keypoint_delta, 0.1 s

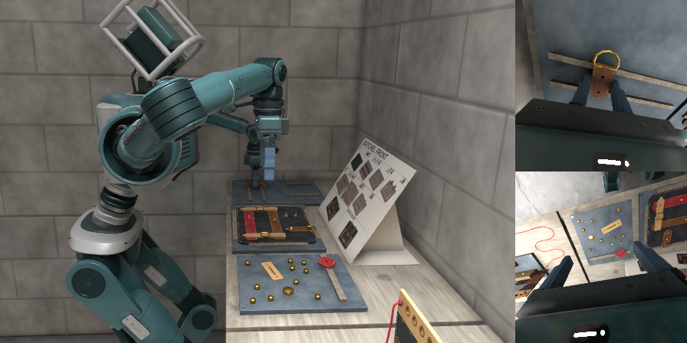R 24 255 946, 0 100 0, -7 0 100, 110. L -3 518 1684, 0 100 -1, 9 -1 -100, 35. Base. Camera 539, 0 27 96, 100 -2 0

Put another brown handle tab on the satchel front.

L500494500499500510501500490 B500500500
